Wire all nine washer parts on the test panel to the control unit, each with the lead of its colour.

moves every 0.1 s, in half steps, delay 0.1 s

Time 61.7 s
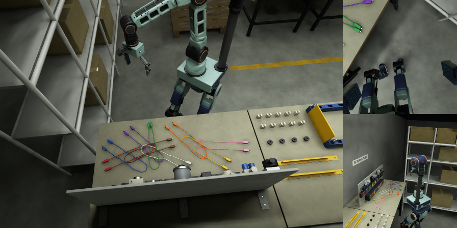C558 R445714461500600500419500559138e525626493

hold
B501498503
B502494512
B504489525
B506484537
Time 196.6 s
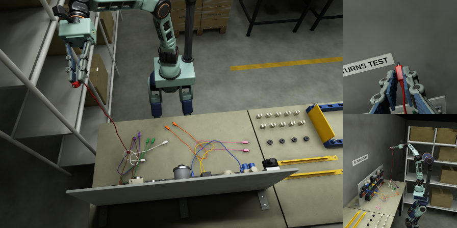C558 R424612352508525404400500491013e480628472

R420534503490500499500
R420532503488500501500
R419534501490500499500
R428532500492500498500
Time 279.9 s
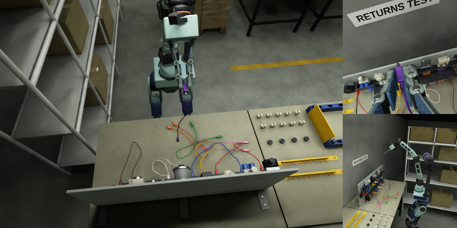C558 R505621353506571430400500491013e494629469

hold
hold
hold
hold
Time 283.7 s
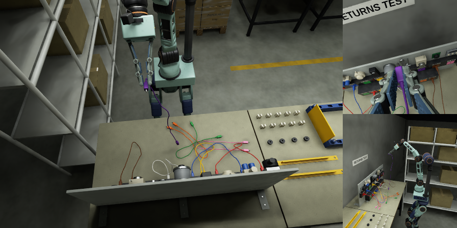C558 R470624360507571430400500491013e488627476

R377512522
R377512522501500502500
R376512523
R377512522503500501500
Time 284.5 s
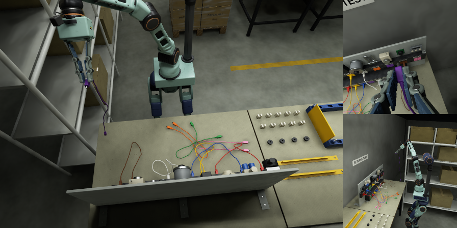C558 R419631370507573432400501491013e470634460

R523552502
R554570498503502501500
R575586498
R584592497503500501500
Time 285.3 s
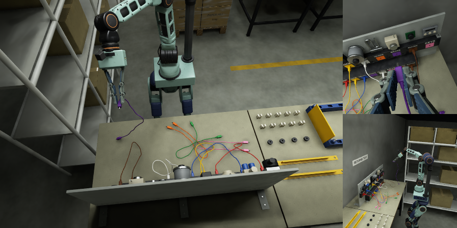C558 R444665369506574433400500491013e484626488

R586596496
R585594494503500501500
R583592495
R583594495504498499500
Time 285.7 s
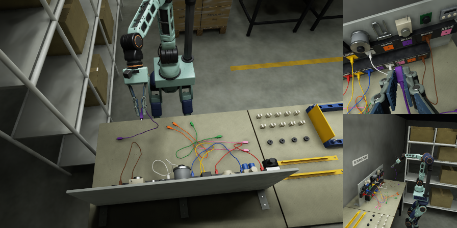C558 R463686367505575434400499492013e485626497

R583594495
R583594495
R582594493502500499500
R579596493
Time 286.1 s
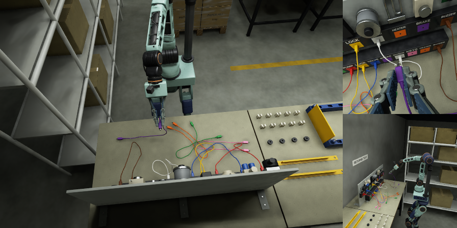C558 R481707366506576436400500491013e486626495

R573602487503500501500
R563604482
R546600475502500499500
R524594467
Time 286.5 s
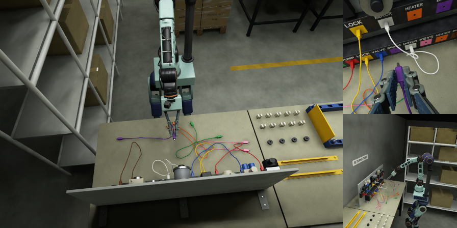C558 R496729363505577437400500491013e489626483

R495576460
R475556454
R467548447502500499500
R473550427
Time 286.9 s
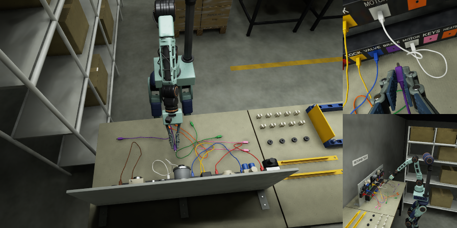C558 R494745354506578437400500491013e489630464

R483552410
R493540418
R501522440
R503508469
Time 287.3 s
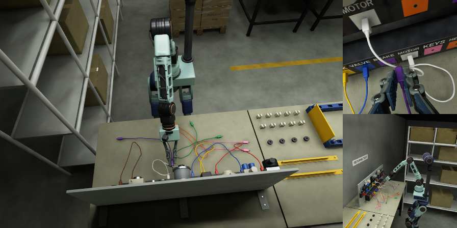C558 R492755336506578438400501491013e485639445

hold
hold
hold
hold
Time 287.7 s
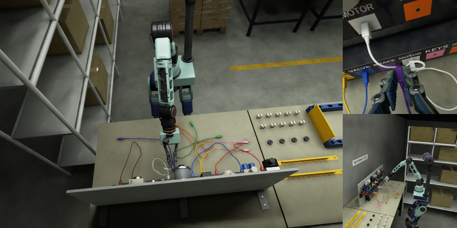C558 R492756334506578438400500491013e485641441

R519512492
R539526486
R543536486
R536536488
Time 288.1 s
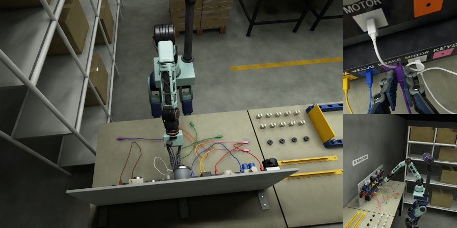C558 R497760332506578438400500491013e488643439

R522536493
R511540495
R505544497
R499546496
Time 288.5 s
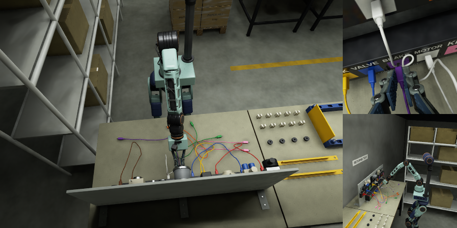C558 R502768331506578438400500491013e491647433

R499534496
R500518493
R501508487
R502506482
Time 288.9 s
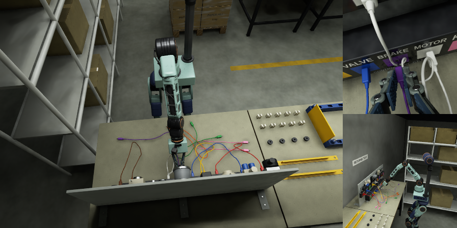C558 R502774329506578438400500491013e489651428

R503502476
R501500473
R502500467
R502500460
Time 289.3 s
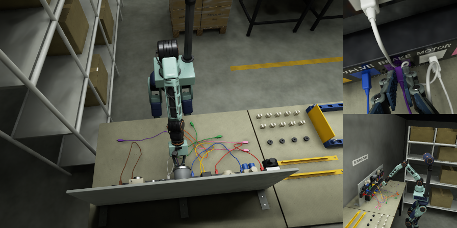C558 R502774326506579439400500491013e491653426

R502500460
hold
hold
R501502483
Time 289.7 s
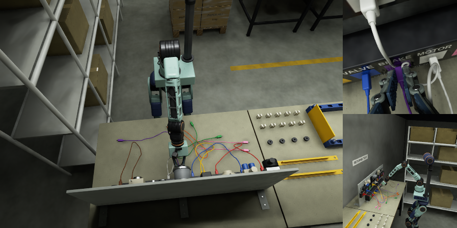C558 R502774326506580441400500491013e493654426

R498502501
R499500506
hold
hold
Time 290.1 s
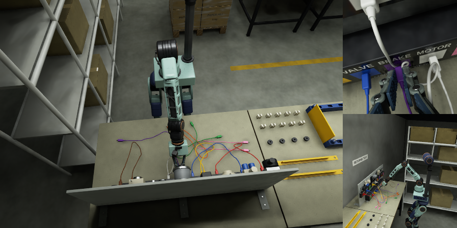C558 R502775326506578438400500491013e490653426

hold
hold
R497498502
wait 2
R495498525
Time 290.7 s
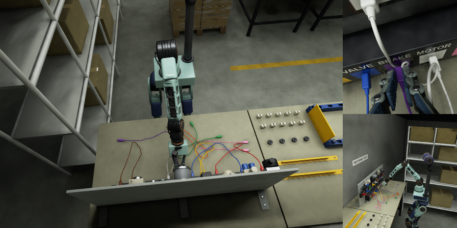C558 R502775326506578438400500491013e490653426

R494498545e479480519
R493496558e476476525
R495496554e482478527
R496490551e487476530
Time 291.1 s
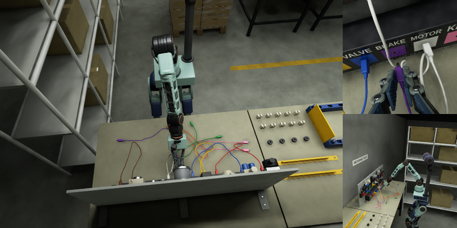C558 R501774336506578437400500491013e486650430

R494482549e489472534
R495476547e494472538
R496474544e498472540
R498474540e499474539
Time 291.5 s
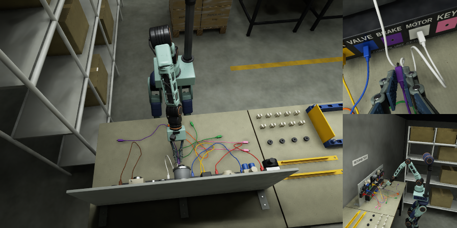C558 R500770346506578437400500491013e484644438

R498478533e499478534
R498488518e501488519
Re502496506
hold
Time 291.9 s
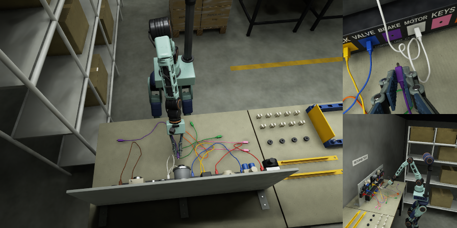C558 R499766352506578438400500491013e483639445

hold
hold
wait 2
R502502499
hold
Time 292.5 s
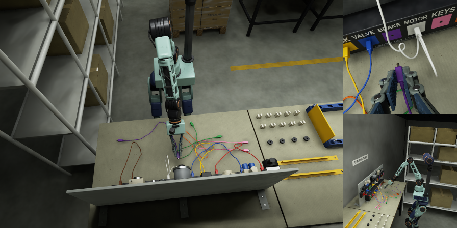C558 R499766352506578438400500491013e484639445

hold
hold
R520492487503500501500
R537486473
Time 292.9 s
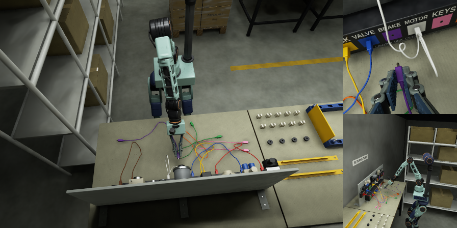C558 R500766352506578438400500491013e484639444

R541484468504500502500
R537486468503500501500
R529488464503500501500
R521494462503500501500
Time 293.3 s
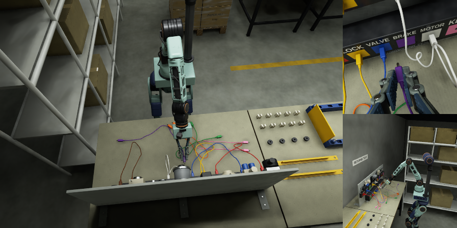C558 R508763345505580440400500491013e496640443

R516496458
R508498461
R502498474
hold
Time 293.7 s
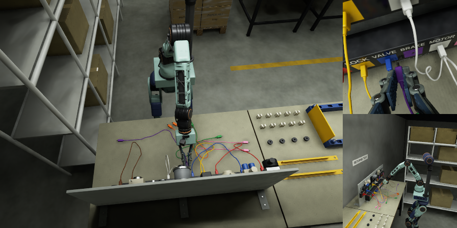C558 R511762336505581441400500491013e504643440

hold
hold
R498516487
R495530474
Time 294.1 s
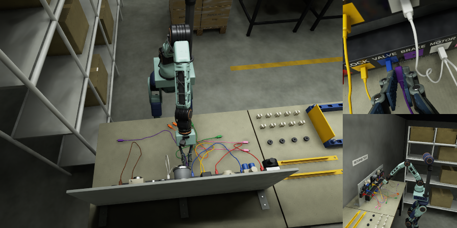C558 R511762335505581441400500491013e504644439

R485530474
R474520483
R465514490
R462516494
